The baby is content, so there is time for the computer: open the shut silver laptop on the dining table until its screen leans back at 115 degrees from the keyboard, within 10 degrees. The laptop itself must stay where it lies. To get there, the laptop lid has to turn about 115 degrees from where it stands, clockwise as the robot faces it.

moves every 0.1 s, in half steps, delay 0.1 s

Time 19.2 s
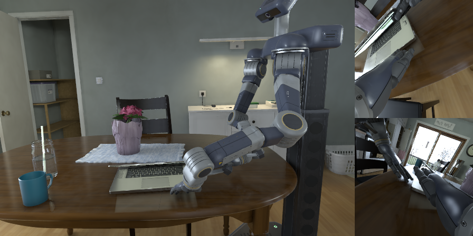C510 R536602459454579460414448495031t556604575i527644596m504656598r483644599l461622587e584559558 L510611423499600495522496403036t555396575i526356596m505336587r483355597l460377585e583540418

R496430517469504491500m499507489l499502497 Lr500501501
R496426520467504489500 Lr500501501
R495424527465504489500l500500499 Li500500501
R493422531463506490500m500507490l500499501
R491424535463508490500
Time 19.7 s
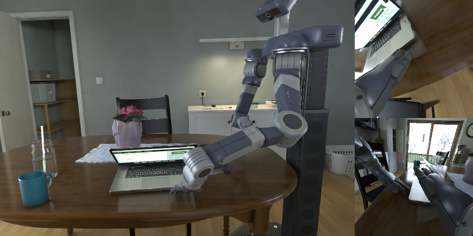C510 R537585462461570440410458510031t556604575i527644596m503655598r483644599l460624584e590563568 L510611423499600495522495402036t555396575i527357596m505336587r483355597l460377585e583540418

R490426541463508492500m501507491 Li500502502
R488430545463508492500
R489434549463508492500m502505493 Li500502502
R489436553463508490500m502503495
R488440559465508489500m503504495 Lr499501501
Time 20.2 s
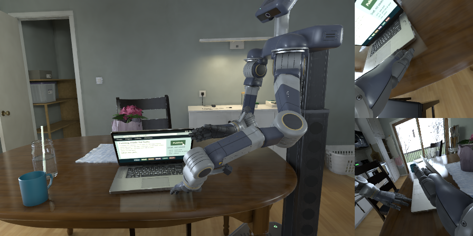C510 R536565471463549421407474528031t556604575i527644596m502656600r483644599l460623585e604566576 L510611423499600495522496402036t555396575i527356596m505336587r483355597l460377585e583540418

R486444564465508489500
R487448568463508490500
R487452574465506489500m504507490 Lm505533533
R488456578465506489500
R486462582465506491500m504507490r500502498 Li500502503
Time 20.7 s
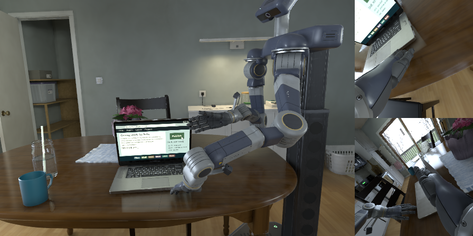C510 R534551486464525410407497537029t556604575i527644596m503652604r483644599l460623585e623565579 L510611423499600495522496402036t555396575i527356596m504336587r482355597l460377585e583540418

R486470584465504491500m504508490r499503497 Lr500501501
R486474586463504492500
R487480588463504492500m504507490r500502497 Li500501502r501501501
R487488590465502493500m504507489r500502497 Li500502502r501501502
R488496586467502493500 Li500503503
